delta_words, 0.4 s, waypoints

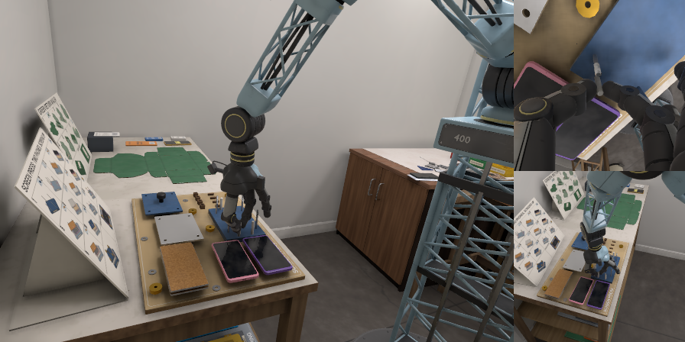R -8 407 748, 4 100 7, 52 -8 85, 4, tips 0 -15 175, 30 95 177, 0 13 178, -30 95 176. Camera 472, 3 32 95, 100 -9 0

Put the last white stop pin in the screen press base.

R down 1 open 4t500498500i500500500m500502500r500500500
